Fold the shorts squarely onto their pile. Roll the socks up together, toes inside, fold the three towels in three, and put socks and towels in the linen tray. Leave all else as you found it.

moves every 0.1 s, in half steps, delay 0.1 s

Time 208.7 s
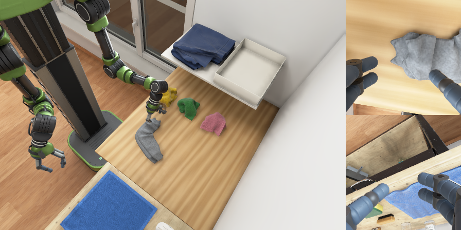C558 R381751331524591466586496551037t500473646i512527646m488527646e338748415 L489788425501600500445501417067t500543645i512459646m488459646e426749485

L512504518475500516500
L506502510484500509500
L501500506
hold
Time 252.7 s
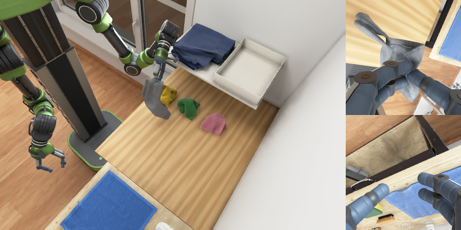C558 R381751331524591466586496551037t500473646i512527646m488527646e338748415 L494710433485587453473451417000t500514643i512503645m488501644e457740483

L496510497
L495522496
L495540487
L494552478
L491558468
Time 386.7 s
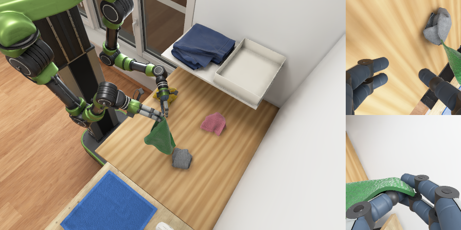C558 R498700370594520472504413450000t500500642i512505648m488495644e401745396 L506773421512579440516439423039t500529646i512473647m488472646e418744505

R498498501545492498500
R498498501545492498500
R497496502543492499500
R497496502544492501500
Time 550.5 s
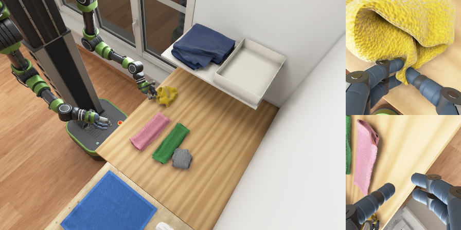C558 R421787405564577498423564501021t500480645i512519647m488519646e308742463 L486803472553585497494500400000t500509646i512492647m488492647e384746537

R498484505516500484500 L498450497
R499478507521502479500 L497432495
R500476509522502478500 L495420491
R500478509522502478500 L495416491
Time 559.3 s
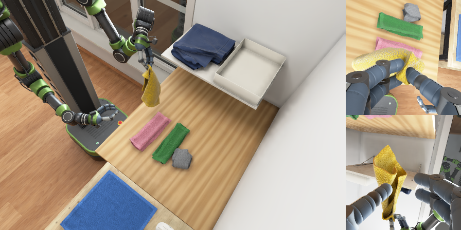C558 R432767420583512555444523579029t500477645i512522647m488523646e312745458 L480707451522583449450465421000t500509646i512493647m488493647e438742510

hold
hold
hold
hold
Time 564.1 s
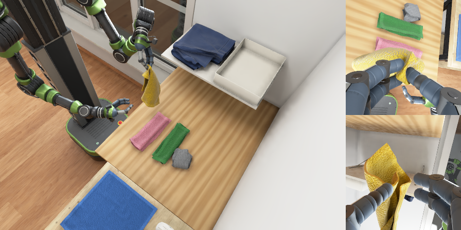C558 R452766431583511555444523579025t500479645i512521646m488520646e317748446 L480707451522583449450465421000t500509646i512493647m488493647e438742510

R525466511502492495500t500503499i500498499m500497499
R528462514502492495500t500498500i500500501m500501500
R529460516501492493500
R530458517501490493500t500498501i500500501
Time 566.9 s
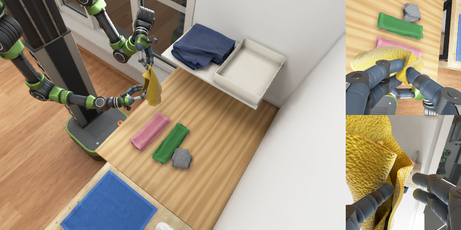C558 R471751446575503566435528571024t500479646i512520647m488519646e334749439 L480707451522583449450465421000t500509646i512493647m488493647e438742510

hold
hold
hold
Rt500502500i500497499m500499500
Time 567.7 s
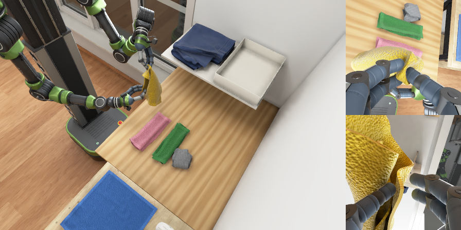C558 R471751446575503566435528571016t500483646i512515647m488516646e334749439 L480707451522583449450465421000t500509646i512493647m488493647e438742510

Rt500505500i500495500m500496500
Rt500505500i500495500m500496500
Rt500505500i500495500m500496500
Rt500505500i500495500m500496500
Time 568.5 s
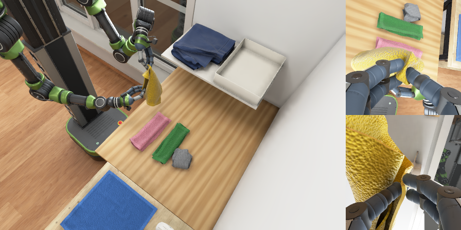C558 R471751446575503566435528571000t500491647i512507648m488510647e334749439 L480707451522583449450465421000t500509646i512493647m488493647e438742510

Ri500496498m500493499
Rt500502498m500493499
Rt500506497i500494497m500497498
Rt500518491i500485493m500488494
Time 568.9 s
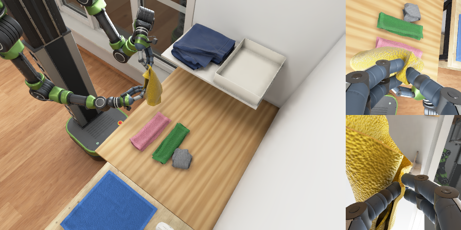C558 R471751446575503566435528571000t500490647i512506648m488506648e334749439 L480707451522583449450465421000t500509646i512493647m488493647e438742510

Rt500528484i500477488m500480489
Rt500533478i500472484m500475486
Rt500532479
Rm500477487
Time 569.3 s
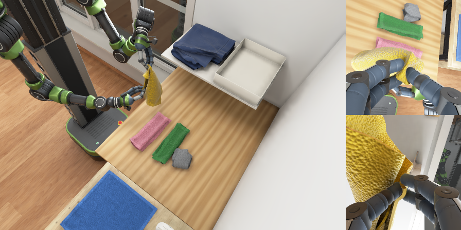C558 R471751446575503566435528571000t500493645i512504647m488504646e334749439 L480707451522583449450465421000t500509646i512493647m488493647e438742510

Rm500478487
hold
hold
hold
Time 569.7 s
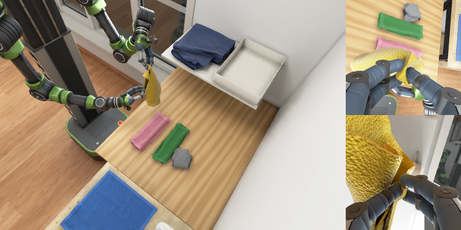C558 R471751446575503566436528571000t500493645i512504647m488504646e334749439 L480707451522583449450465421000t500509646i512493647m488493647e438742510

hold
hold
hold
hold
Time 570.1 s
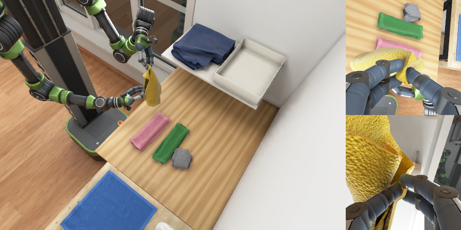C558 R471751446575503566436528571000t500493645i512504647m488504646e334749439 L480707451522583449450465421000t500509646i512493647m488493647e438742510

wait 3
R497498499
R494492490495498498500 L498498501498504497500
R491486480490498499500 L497498502496506493500
R487478464484498500500 L496500500493512488500
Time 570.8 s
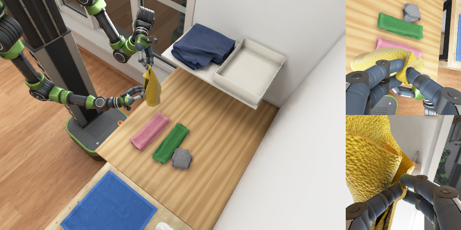C558 R471750445574504567435529571000t500493645i512504647m488504646e334749439 L480707451523583448449465421000t500509646i512493647m488493647e438742510

R484472454479496500500 L496502500491516484500
R482466444475496500500 L496504500490518483500
R483464441475496500500 L496506500490520483500
R484462443473496501500 L495508498489520481500
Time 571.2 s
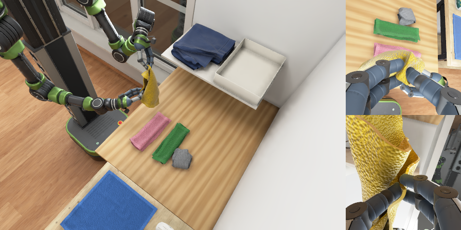C558 R469746437573512567434537565000t500493645i512504647m488504646e335749439 L480707451525578443439466428000t500509646i512492647m488493647e435743512

R487460443473494501500 L495508498489520481500
R488458445472494500500 L492508498489520481500
R489456444472494500500 L494510497490520483500
R491458448470494500500 L494512497490520483500
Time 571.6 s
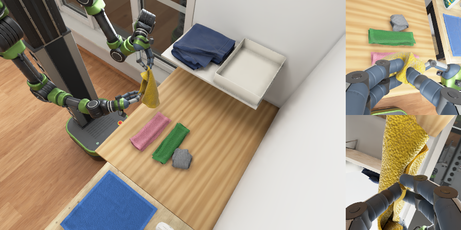C558 R467740427571522567432547557000t500493645i512504647m488503646e339749437 L480709450526572435428470438000t500509646i512492647m488493647e431745515

R493456451467490502500 L495512496490518483500
R497456454463488504500 L493514492488516484500
R498454455460488506500 L492518491488514484500
R500454454460488506500 L492522486487514485500
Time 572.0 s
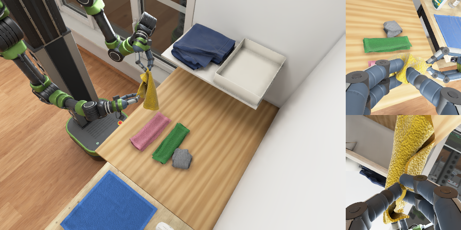C558 R466732418566538565428556541000t500493645i512504647m488503646e347748432 L479711448526564428418474448000t500509646i512492647m488493647e427746516

R501452456459488509500 L491524484488514486500
R501450456459488509500 L492524482488514486500
R502450458460488511500 L491526480489516485500
R504452459461488513500 L493526479488516484500
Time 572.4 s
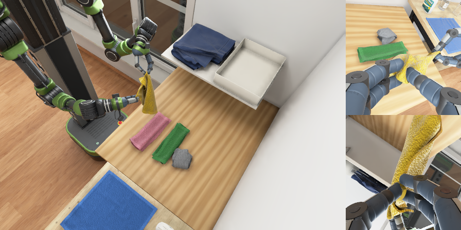C558 R467725410560556558423560522000t500493645i512504647m488503646e357745424 L478716445525557421413478457000t500509646i512492647m488493647e421748518

R504452459462490514500 L492526477487516485500
R505454463462492514500 L492524477487514485500
R505458468464490513500 L492522477488514486500
R505464472465484508500 L492520477490512487500
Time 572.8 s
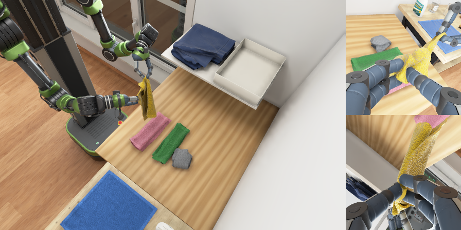C558 R468719404553570548418557506000t500493645i512504647m488503646e367740417 L477719441523550416408483465000t500509646i512492647m488493647e417748519

R505468476469478501500 L493516479492510491500
R504472479469472499500 L494514481493508492500
R503474480470470496500 L492512482493508492500
R503476480472470495500 L491512480493508492500
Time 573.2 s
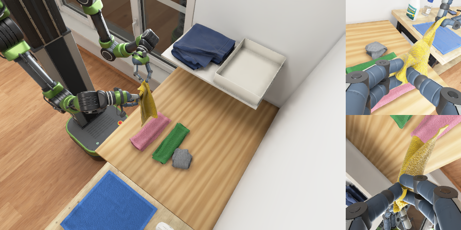C558 R469714400546579541418555485000t500494645i512504647m488503646e375735411 L476722438521544413405487471000t500509646i512492647m488493647e416748519

R504476482472470495500 L491512480493508492500
R504476482472470495500 L493510479493508492500
R504478482472470495500 L492510477493508492500
R505478484472470495500 L493510474495508491500
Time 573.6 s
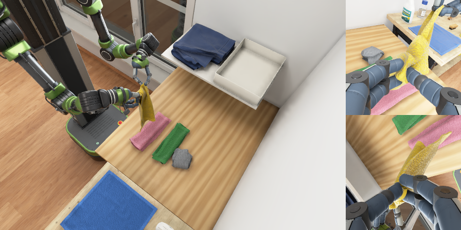C558 R470710396542584535424553462000t500494645i512503647m488503646e381730406 L475724434518540410403490476000t500509646i512492647m488493647e415748519

R505478484472470495500 L493510474495508491500
R503478485472470495500 L493510474493508492500
R504478486470468496500 L491510475493510492500
R504480486470468496500 L490510474494510494500
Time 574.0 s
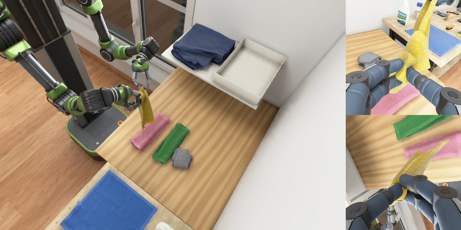C558 R471707393539588528434548442000t500494645i512503647m488503646e386724403 L474726429516537408402494481000t500509646i512492647m488493647e415748519

R505480488473470497500 L492510473494508494500
R505482488473470497500 L491510471493508492500
R505482488473470497500 L491510471493508492500
R504484491475474496500 L491506475496506493500
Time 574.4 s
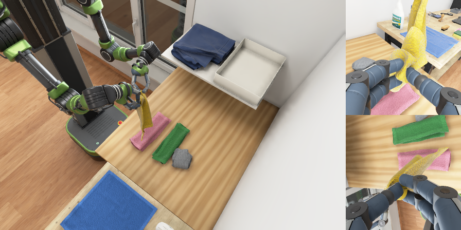C558 R472704391536591520447538424000t500494645i512503647m488503646e391719401 L473728424513533406401497486000t500509646i512492647m488493647e416748517

R502486492482480496500t500529481 L494504481497506495500
R500492496489488497500
L497500495
R498498501
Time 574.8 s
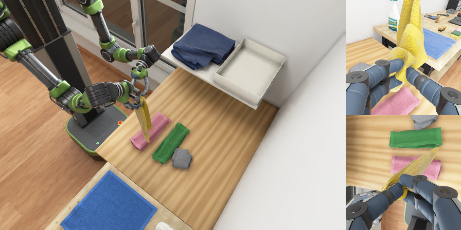C558 R473703389536592515457531415000t500494645i512503647m488503646e393717400 L473729421511531405401500489000t500509646i512492647m488493647e417748517

hold
hold
hold
hold
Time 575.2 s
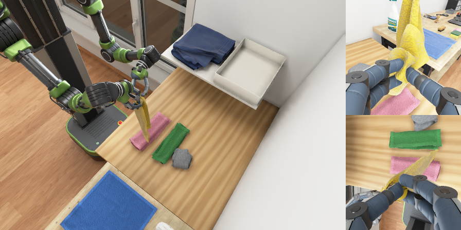C558 R473703389536592515457530415000t500494645i512503647m488503646e393717400 L472729421510531405401500489000t500509646i512492647m488493647e417748517

L497498502
hold
hold
hold
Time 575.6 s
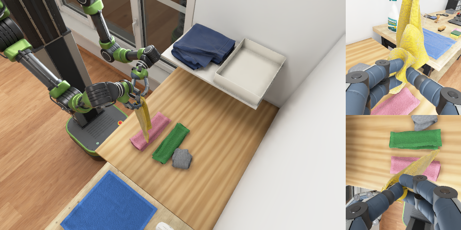C558 R473703389536592515457530415000t500494645i512503647m488503646e393717400 L472729421511531405401500489000t500509646i512492647m488493647e417748517

hold
hold
hold
hold
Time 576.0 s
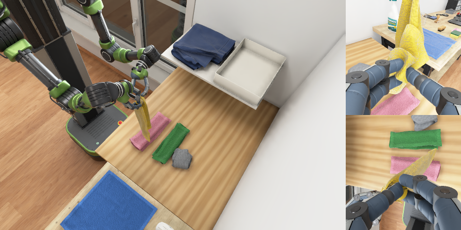C558 R473703389536592515457530415000t500494645i512503647m488503646e393717400 L472729421510531405401500489000t500509646i512492647m488493647e417748517

hold
hold
hold
Lt500487493i500511495m500510495
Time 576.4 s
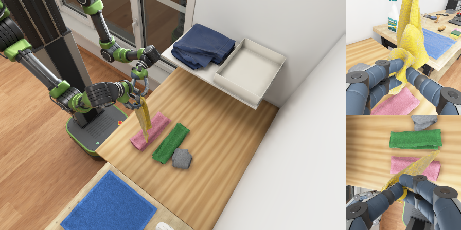C558 R473703389536592515457530415000t500494645i512503647m488503646e393717400 L472729421510531405401500489000t500509646i512492647m488493647e417748517

Lt500498497i500501498m500500498
Lt500510499i500489499m500489499
Lt500514501i500485500m500486500
Lt500515501i500485500m500486500
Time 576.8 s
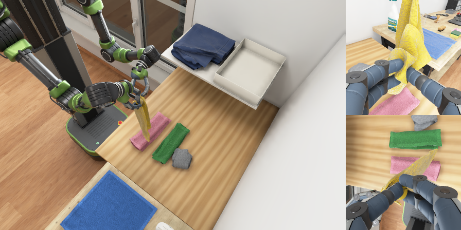C558 R473703389536592515457530415000t500494645i512503647m488503646e393717400 L472729421510531405401500489008t500513644i512488646m488488646e417748517

Lt500509500i500491500m500491500
Lt500503500i500497500m500497500
hold
hold
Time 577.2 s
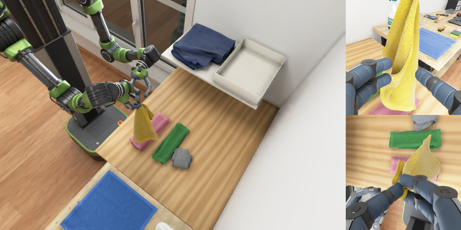C558 R473703389536592515457530415000t500494645i512503647m488503646e393717400 L472729421510531405401500489031t500524645i512477646m488477647e417748517

hold
hold
hold
L497496506
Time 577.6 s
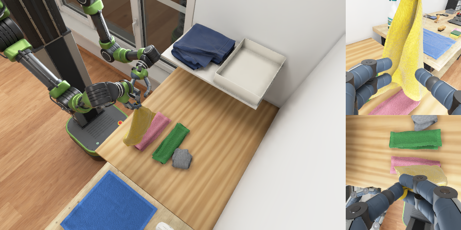C558 R473703389536592515457530415000t500494645i512503647m488503646e393717400 L472729421510531405401500489030t500524646i512477646m488477647e417748517

L497492515
L496488530502498499500
L494486542505496497500
L488498544503492496500
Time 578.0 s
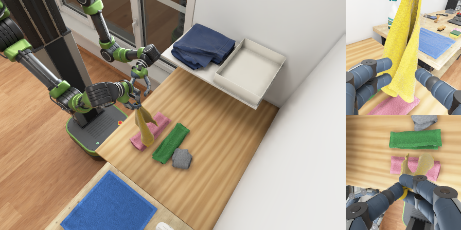C558 R473703389536592515457530415000t500494645i512503647m488503646e393717400 L472728424511531406401500488030t500524646i512477646m488478647e416748518

L483522535496490493500
L481544524490488494500
L484556516484492495500
L487560510481496499500
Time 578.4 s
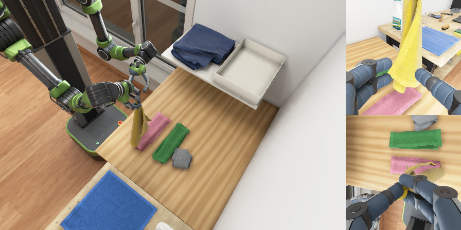C558 R473702389536592515457530415000t500494645i512503647m488503646e393717400 L470732429517529406402503483030t500524646i512477646m488478647e406749523

L491562508481502499500
L492564507484506500500
L494564506488512500500
L494564501491514500500
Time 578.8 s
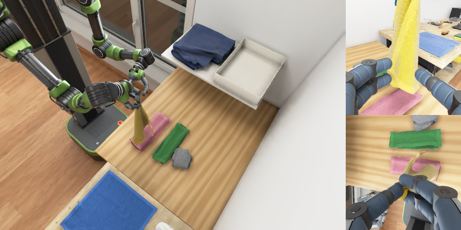C558 R473703389536592515457530415000t500494645i512503647m488503646e393717400 L468743431515518403401501485030t500524646i512477646m488478647e401749526

L494562497493514499500
L492562491496518500500
L490560487498524501500
L489552485501526502500
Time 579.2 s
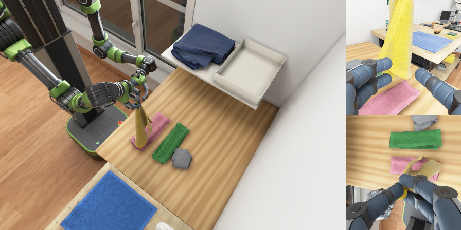C558 R473702389536592515457530415000t500494645i512503647m488503646e393717400 L467754429505514401400501495030t500524646i512477646m488478647e405749524

L490540487501522502500
L492528491501514502500
L493514495500508500500
hold
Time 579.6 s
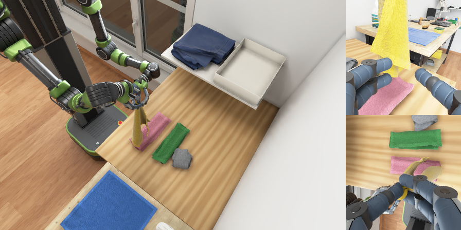C558 R473703389536592515457530415000t500494645i512503647m488503646e393717400 L466760427495515401400500505030t500524646i512477646m488478647e410749522

hold
hold
hold
hold
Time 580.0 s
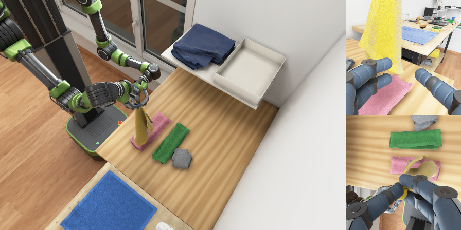C558 R473703389536592515457530415000t500494645i512503647m488503646e393717400 L466760427494515401400500506030t500524646i512477646m488478647e410749521

hold
hold
hold
hold
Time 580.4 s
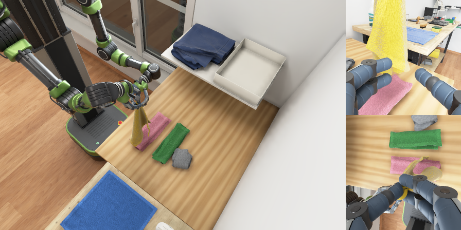C558 R473703389536592515457530415000t500494645i512503647m488503646e393717400 L466760427494515401400500506030t500524646i512477646m488478647e410749521

hold
hold
hold
hold
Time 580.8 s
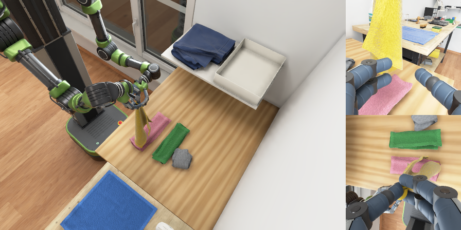C558 R473703389536592515457530415000t500494645i512503647m488503646e393717400 L466760427494515401400500506030t500524646i512477646m488478647e410749521

hold
hold
hold
hold
